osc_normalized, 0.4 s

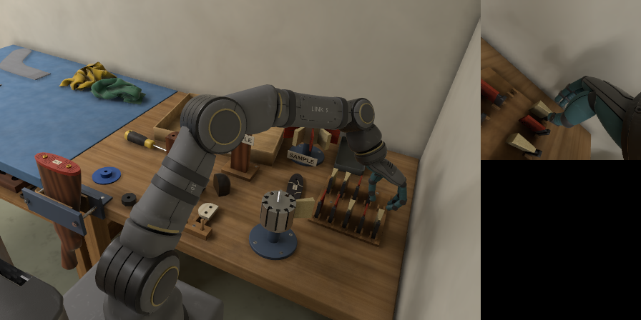R 491 -325 100, 1 0 -100, -5 -100 0, 24, tips 13 21 104, 18 58 105, 3 58 105. Base. Camera -220 -282 636, 75 32 -58, 44 -90 6

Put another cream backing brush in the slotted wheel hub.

[0.012, -0.011, -0.073, 0.003, 0.009, 0.021, 0.41, 0.000, 0.000, 0.000, 0.000, 0.000, 0.000, 0.000, 0.000, 0.000, 0.000, 0.000, 0.000]
